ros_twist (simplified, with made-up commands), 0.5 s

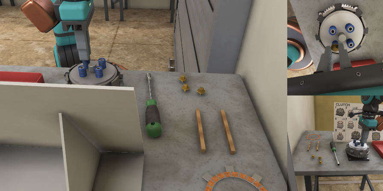R 539 167 115, 0 0 -100, 100 -1 0, 17. Camera 1064 285 391, -79 2 -61, 3 100 0

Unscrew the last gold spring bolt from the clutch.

twist: {linear: {x: 0.002, y: -0.001, z: 0.000}, angular: {x: 0.00, y: 0.00, z: 0.53}}
gripper: {position: 0.000}
